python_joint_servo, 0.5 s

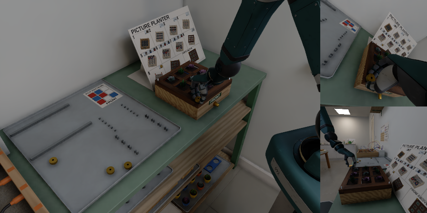R joints 81 35 127 -19 0, 149 -475 108, 0 0 -100, 15 -99 0, 20, tips 15 29 124, 24 65 125, 6 64 125. Torso joints 701. Base. Camera 502 236 730, -20 -74 -65, -96 27 -1
arm.servo_j([1.416, 0.607, 2.221, -0.333, 0.000])
arm.gripper.move(0.020)
arm.move_thumb(0.015, 0.029, 0.124)
arm.move_index(0.024, 0.065, 0.125)
arm.move_middle(0.006, 0.064, 0.125)
torso.move(0.701)
base.move(0.000, 0.000, 0.000)

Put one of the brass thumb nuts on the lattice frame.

arm.servo_j([1.414, 0.606, 2.221, -0.333, 0.001])
arm.gripper.move(0.030)
arm.move_thumb(0.015, 0.025, 0.125)
arm.move_index(0.024, 0.068, 0.125)
arm.move_middle(0.006, 0.069, 0.125)
